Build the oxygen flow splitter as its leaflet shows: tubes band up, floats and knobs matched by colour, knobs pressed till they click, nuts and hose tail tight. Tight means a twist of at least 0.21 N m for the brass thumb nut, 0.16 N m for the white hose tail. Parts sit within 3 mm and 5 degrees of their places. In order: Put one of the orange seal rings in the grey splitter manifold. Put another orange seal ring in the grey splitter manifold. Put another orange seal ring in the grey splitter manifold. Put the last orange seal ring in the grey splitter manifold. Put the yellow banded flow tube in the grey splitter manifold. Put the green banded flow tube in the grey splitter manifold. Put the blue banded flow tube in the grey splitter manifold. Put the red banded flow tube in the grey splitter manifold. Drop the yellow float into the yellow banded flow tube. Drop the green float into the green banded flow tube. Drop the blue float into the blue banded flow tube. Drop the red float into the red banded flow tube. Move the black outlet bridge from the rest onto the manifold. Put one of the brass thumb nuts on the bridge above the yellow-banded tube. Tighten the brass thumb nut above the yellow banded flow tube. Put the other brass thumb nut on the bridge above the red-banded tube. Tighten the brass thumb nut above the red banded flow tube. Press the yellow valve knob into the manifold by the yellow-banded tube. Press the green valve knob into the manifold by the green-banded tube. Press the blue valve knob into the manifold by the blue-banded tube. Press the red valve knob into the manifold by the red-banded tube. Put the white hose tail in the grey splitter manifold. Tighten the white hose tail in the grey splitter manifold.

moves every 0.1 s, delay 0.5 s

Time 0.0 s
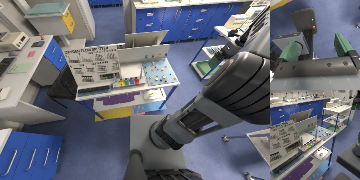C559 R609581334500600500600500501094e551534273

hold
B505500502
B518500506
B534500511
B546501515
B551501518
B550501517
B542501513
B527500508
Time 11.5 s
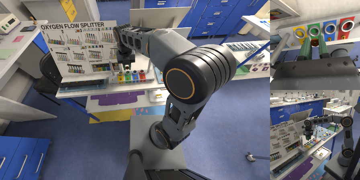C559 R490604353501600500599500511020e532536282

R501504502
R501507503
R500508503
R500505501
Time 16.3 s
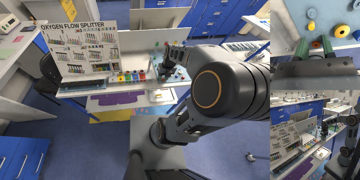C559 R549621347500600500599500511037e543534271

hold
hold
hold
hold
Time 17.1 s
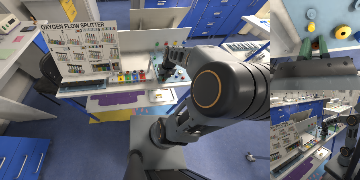C559 R549621347500600501599500511021e543533271

R500498500
R500491500500501500500
R500481500500502500500
R498468500500505500500
R495457501499509500500
R490450501499511500500
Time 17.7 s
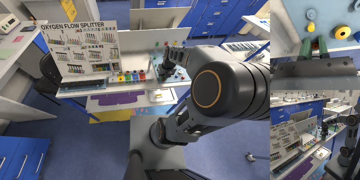C559 R549621347500600501599500511020e543533271

R485449502500512500500
R479450503500512500500
R473452503500512501500
R465459504500513501500
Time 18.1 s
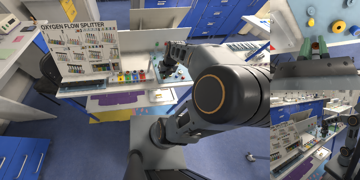C559 R549614347500600501600500507020e543533267

R457468505499514500500
R451486506499515500500
R447503506500516501500
R448517506500515501500
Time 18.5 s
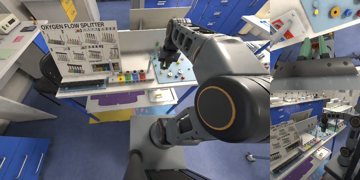C559 R542590348501600501599499488020e543533263

R450526506500513501500
R452532506500512501500
R454534505500512501500
R454535505500512500500
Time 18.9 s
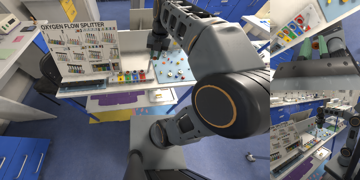C559 R523579350501600500595499468020e542533268

R455534504500512500500
R460533504500510501500
R467530504501509501500
R477524503501506501500
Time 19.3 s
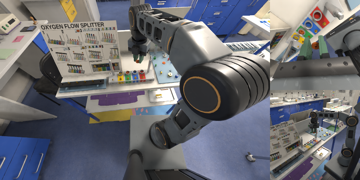C559 R505588352500600500588500452020e538534274

R486518501500503501500
R494510500
R498504500500501500500
hold
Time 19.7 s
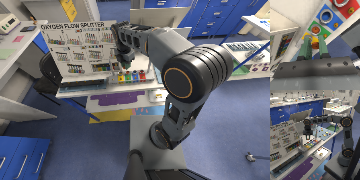C559 R487602354501600500579499438020e531537283

hold
R499504500
R499508500
R499509500
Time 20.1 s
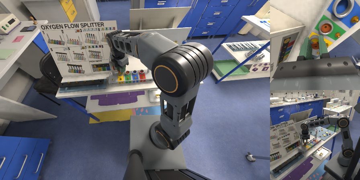C559 R480610355500600500575500433020e527538287

R500506500
hold
hold
hold
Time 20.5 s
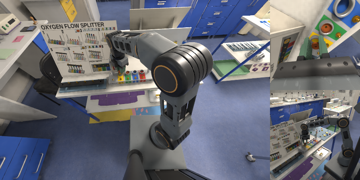C559 R480610355500600500574500433020e527538287

R500500500500500500510
R500500500500500500508
hold
hold
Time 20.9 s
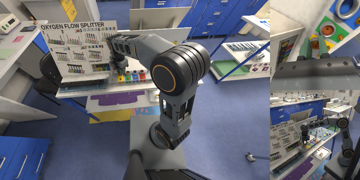C559 R480613355500600500574500433020e526539288

hold
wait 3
R503493501500498500500
R507485503500496500509
R517476507500493500500
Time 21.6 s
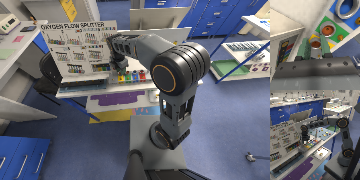C559 R480613355500600500574500433028e526539288

R527471511500491500500
R535469514500489500500
R539469515500488500500
R540471516500488499500
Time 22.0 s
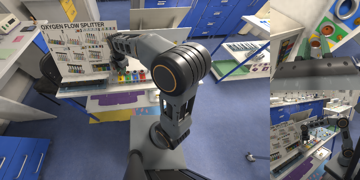C559 R481610355500600500576500435028e527538287

R541472516500488499500
R543477517500487500500
R546483518500487500500
R547493519500486499500
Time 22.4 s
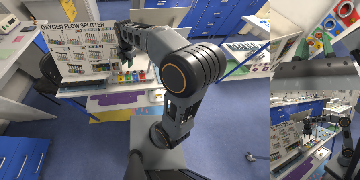C559 R495597361500600500585500448037e532537285

R547502519500486499500
R546512519500486500500
R544521518500487500500
R541528517500488499500
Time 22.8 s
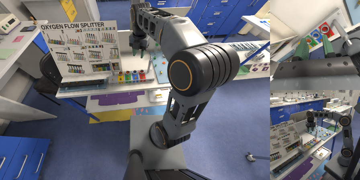C559 R511588367499600500593501462037e536536285

R540531516501488499500
R538532515501488499500
R537532515500489500500
R532530513500490500500
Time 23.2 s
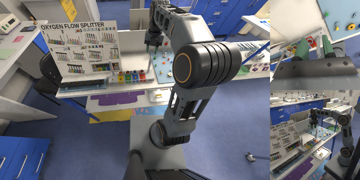C559 R530590375499600500598501482037e539537289

R527527511500492499500
R518521507501495499500
R510515505501497500500
R504508501
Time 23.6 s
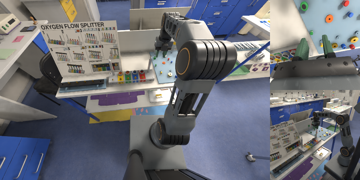C559 R547603381500600500600500500037e543540296

R501503500
hold
hold
R500505500
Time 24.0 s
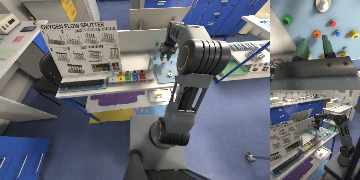C559 R557613385500600500600500510037e547543302

R500510500
R501512500
R501511500
R500510500
R500509500
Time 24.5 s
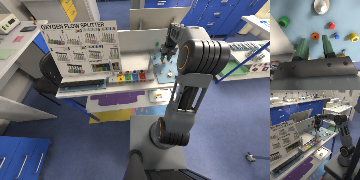C559 R558615385500600501599500510037e547544303

hold
R500502500
hold
R500500500500500500481
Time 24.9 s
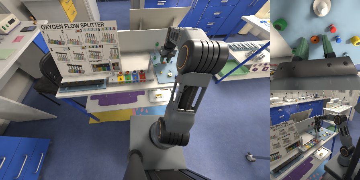C559 R558620385500600501599500510037e548545305

hold
hold
hold
hold
hold
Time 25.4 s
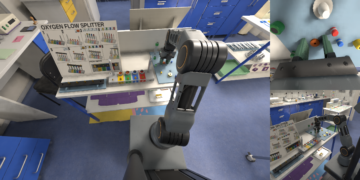C559 R558621385500600501599500510037e548545305

hold
hold
R500500500500500500496
hold
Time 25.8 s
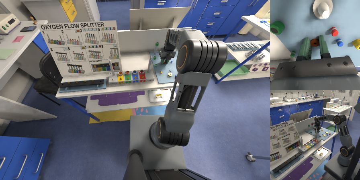C559 R558621385500600501599500510022e548545305

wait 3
R499491500
R497481499
R489471494
R480466489
R471462484
R467462482
R465462481499500500500
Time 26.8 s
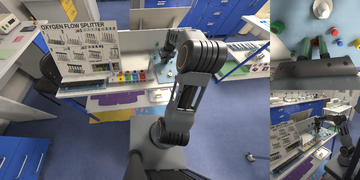C559 R558620385500600501599500510021e548545304

R464462481
R463463480
R463464480
R461467479
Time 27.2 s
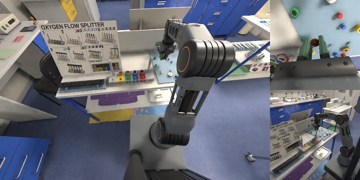C559 R550606381500600501599500510021e545541297

R458472478
R455483477
R455497476
R461517479
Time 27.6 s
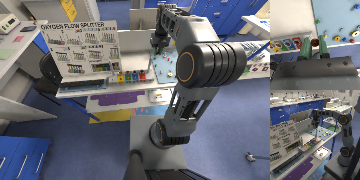C559 R533588372501600501599499510021e540536286

R469533483
R479543489
R487544493
R493543497
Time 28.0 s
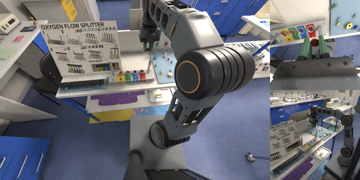C559 R518579364501600501599499510021e538535282

R496541499
R499532499
R500521499
R500510500
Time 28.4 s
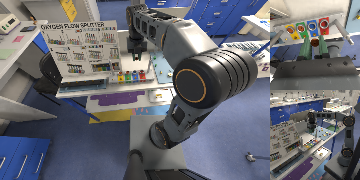C559 R504590357501600500599499510021e537535279

hold
hold
hold
hold
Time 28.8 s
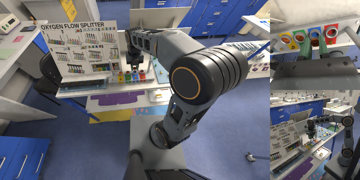C559 R502608355500600500599500510021e535535281

R500504500
R500508499
R500509499
R501506499
R500503500
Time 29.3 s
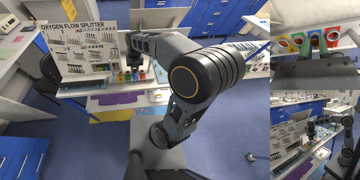C559 R502610356500600500599500510021e535535281

hold
hold
hold
R501500500500500500510
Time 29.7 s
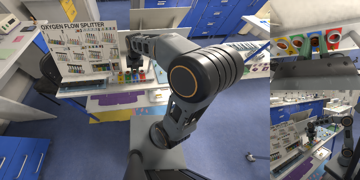C559 R502612355500600500599500510021e535536282

R501500500500500500507
hold
hold
hold
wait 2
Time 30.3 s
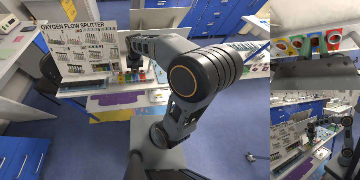C559 R502613355500600500599500510021e535536282

hold
R500489500
R500476500500500500510
R502461501
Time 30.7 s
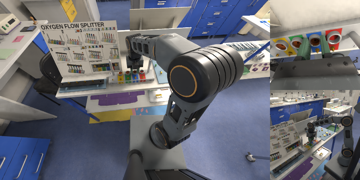C559 R502613355500600500599500510028e535536282

R506451503
R514448507
R522451510
R532460515
R540469519
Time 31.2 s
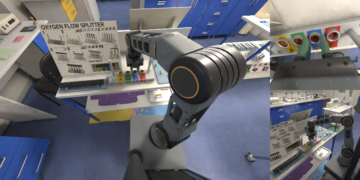C559 R502608355500600500599500510028e535535281

R546480522
R549490523
R551500523
R551508523
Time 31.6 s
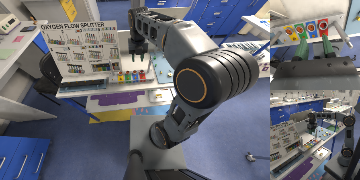C559 R507587358500600500599500510038e537535278

R549516523
R548521523
R547525522
R546527521
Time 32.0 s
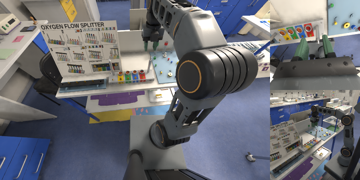C559 R529578367500600500599500510038e540536285

R546527522
R546527522
R546528521
R546528521
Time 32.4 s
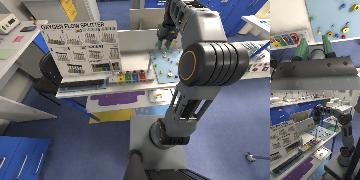C559 R549584377500600500599500510038e545539293

R545528521
R544528521
R539527519
R534525516
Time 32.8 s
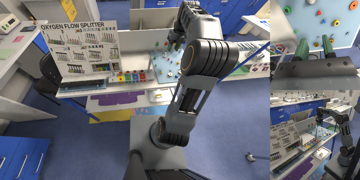C559 R566594384500600500599500510038e550543301

R523521511
R514516507
R506509503
hold
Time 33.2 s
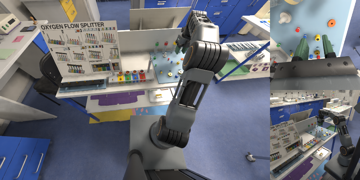C559 R587606394500600500599500510038e560554315

hold
hold
R500505499
R500510499
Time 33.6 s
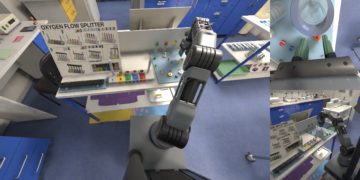C559 R596614398500600500599500510038e564560319

R500513499500499500500
R500512499
R500510499
R500508500
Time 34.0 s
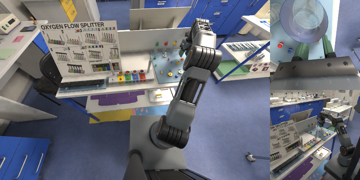C559 R596615398500600500599500510038e564560319

R500505500
hold
hold
R500500500500500500481
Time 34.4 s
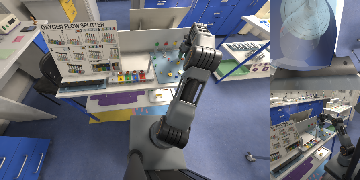C559 R596620397500600500599500511038e564560319

hold
hold
hold
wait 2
R500500500500500500494
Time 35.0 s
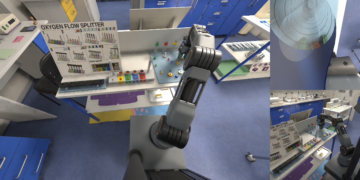C559 R596621397500600500599500511038e564560319

hold
hold
hold
R500493500
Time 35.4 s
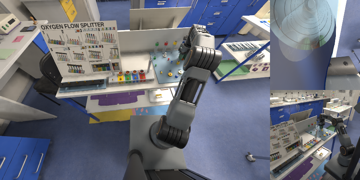C559 R596621397500600500599500511022e564560319

R499485500
R492478496500496500500
R483476492500491500500
R471472486500487500500
R463470482500485500500
R459470480500485500500
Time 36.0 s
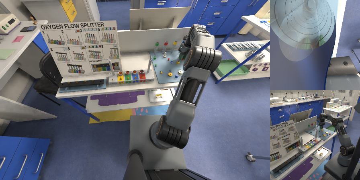C559 R596621397500600500599500511021e564560319

R458471479499485500500
R458472479499485501500
R457472479500484501500
R458472480500484500500
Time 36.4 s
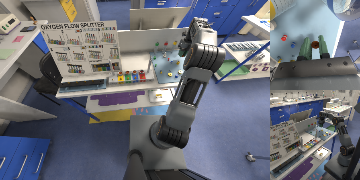C559 R587609393500600501597499525021e558551311

R457472480499485500500
R457473479499485500500
R457474479500485501500
R456476479500484501500
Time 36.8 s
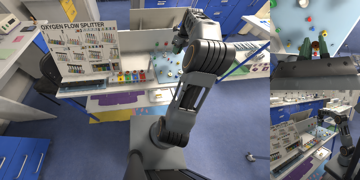C559 R572598386501600501590499543021e552544303

R454480478499484500500
R452485477499484500500
R452490477499484501500
R453500478500485501500
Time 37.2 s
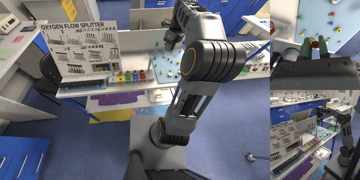C559 R554586377501600500578499563021e545538292

R455511479500486500500
R465525483500489500500
R476535489499493501500
R486541494499496501500
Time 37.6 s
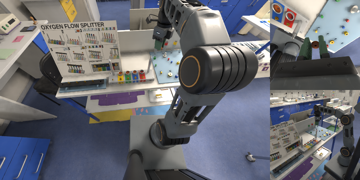C559 R534578368501600500561499579021e541536283

R492543497500498500500
R497543498
R499540499
R500531500
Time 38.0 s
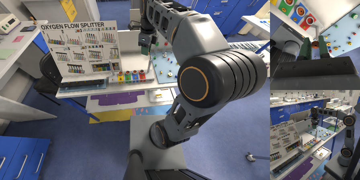C559 R516582359501600501544499590021e539534278

R500520500
R500509500
hold
hold
